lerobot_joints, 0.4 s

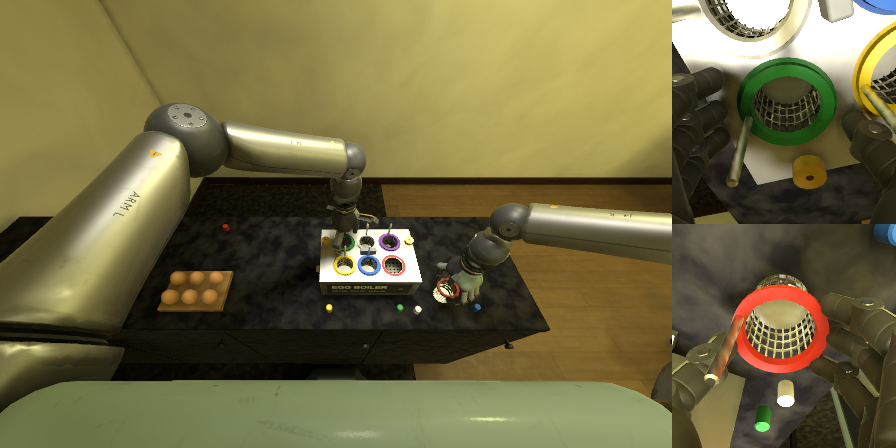R joints 94 64 -125 116 -61 -12 -73, 403 -348 948, 0 -1 -100, -86 -52 0, 60, tips 0 -41 145, 23 32 147, 0 36 147, -23 24 146. L joints 97 1 -117 78 -65 12 146, 543 -27 1012, -1 -1 -100, -93 37 0, 78, tips 0 49 145, 23 -47 147, 0 -46 147, -23 -46 147. Torso joints 887. Base. Head 0 52. Camera 131 -2 1611, 62 0 -79, 0 -100 0
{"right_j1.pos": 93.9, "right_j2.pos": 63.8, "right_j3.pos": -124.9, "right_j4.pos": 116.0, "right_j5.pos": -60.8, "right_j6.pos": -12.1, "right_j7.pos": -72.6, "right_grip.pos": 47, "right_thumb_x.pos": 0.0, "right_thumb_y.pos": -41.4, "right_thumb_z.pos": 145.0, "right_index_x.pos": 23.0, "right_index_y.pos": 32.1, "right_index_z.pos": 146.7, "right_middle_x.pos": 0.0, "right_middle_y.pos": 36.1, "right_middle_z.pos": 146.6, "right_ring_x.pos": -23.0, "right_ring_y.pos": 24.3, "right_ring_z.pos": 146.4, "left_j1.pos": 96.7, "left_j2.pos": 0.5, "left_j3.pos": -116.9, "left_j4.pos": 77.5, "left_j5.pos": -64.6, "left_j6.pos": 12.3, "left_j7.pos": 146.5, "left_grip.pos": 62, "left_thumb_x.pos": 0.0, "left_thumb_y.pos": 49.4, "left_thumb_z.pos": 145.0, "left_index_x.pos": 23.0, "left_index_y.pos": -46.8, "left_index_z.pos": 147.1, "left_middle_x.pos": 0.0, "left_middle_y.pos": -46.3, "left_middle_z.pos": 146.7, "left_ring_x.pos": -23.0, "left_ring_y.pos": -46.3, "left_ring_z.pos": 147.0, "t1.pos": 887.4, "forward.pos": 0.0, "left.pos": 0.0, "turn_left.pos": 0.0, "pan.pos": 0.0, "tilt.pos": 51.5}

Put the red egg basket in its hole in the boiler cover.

{"right_j1.pos": 99.4, "right_j2.pos": 66.6, "right_j3.pos": -122.0, "right_j4.pos": 120.5, "right_j5.pos": -68.0, "right_j6.pos": -8.9, "right_j7.pos": -69.9, "right_grip.pos": 36, "right_thumb_x.pos": 0.0, "right_thumb_y.pos": -32.1, "right_thumb_z.pos": 144.2, "right_index_x.pos": 23.0, "right_index_y.pos": 26.0, "right_index_z.pos": 145.8, "right_middle_x.pos": 0.0, "right_middle_y.pos": 31.7, "right_middle_z.pos": 146.4, "right_ring_x.pos": -23.0, "right_ring_y.pos": 20.2, "right_ring_z.pos": 145.6, "left_j1.pos": 101.3, "left_j2.pos": 2.5, "left_j3.pos": -114.6, "left_j4.pos": 81.1, "left_j5.pos": -67.4, "left_j6.pos": 15.0, "left_j7.pos": 142.6, "left_grip.pos": 61, "left_thumb_x.pos": 0.0, "left_thumb_y.pos": 48.8, "left_thumb_z.pos": 145.0, "left_index_x.pos": 23.0, "left_index_y.pos": -47.2, "left_index_z.pos": 147.1, "left_middle_x.pos": 0.0, "left_middle_y.pos": -46.7, "left_middle_z.pos": 146.7, "left_ring_x.pos": -23.0, "left_ring_y.pos": -46.7, "left_ring_z.pos": 147.0, "t1.pos": 887.5, "forward.pos": 0.0, "left.pos": 0.1, "turn_left.pos": 0.0, "pan.pos": 0.0, "tilt.pos": 51.5}
